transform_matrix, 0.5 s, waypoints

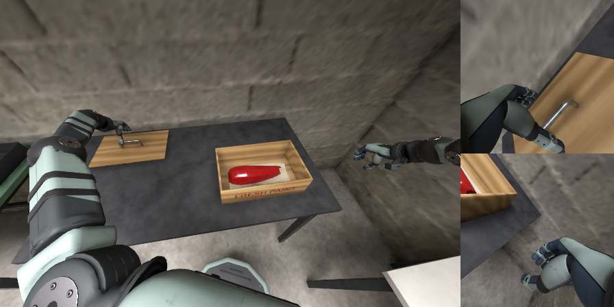R 595 -378 155, 1 -1 -100, 92 40 0, 30, tips 13 18 104, 18 61 105, 3 60 105, -11 61 102. L 547 667 93, 0 -1 -100, -92 -38 1, 81, tips 12 11 103, 18 -89 104, 3 -90 105, -11 -90 102. Base. Camera 129 20 623, 63 16 -76, 25 -97 0
right matrix: -0.403 0.915 0.009 0.595 0.915 0.403 -0.008 -0.378 -0.011 0.005 -1.000 0.155; gripper: 0.030; thumb: 0.013 0.018 0.104; index: 0.018 0.061 0.105; middle: 0.003 0.060 0.105; ring: -0.011 0.061 0.102
left matrix: 0.383 -0.924 -0.004 0.547 -0.924 -0.383 -0.008 0.667 0.006 0.007 -1.000 0.093; gripper: 0.081; thumb: 0.012 0.011 0.103; index: 0.018 -0.089 0.104; middle: 0.003 -0.090 0.105; ring: -0.011 -0.090 0.102
base: 0.000 0.000 0.000

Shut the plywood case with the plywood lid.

right matrix: -0.403 0.915 0.008 0.595 0.915 0.403 -0.008 -0.378 -0.010 0.004 -1.000 0.154; gripper: 0.031; thumb: 0.013 0.017 0.104
left matrix: 0.387 -0.922 -0.005 0.546 -0.922 -0.387 -0.003 0.666 0.001 0.005 -1.000 0.041; gripper: 0.052; thumb: 0.013 -0.007 0.104; index: 0.018 -0.066 0.105; middle: 0.003 -0.072 0.105; ring: -0.011 -0.072 0.102
